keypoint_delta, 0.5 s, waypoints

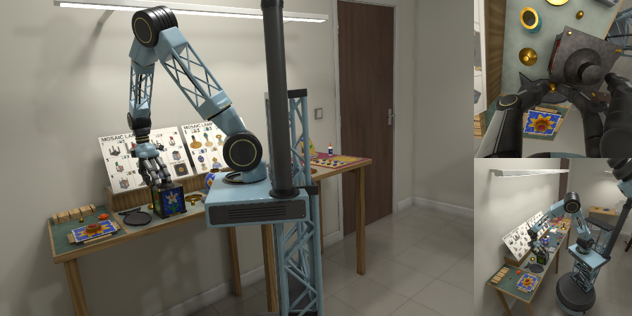R -425 347 1372, 6 100 -5, 73 -8 -67, 13, tips 0 -20 176, 30 102 172, 0 17 178, -30 107 170. Base. Camera 502, -2 20 98, 100 9 0

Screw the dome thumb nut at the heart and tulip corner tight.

R498494493492500490519499538t500499500i500501500m500501500r500500500 B500500501
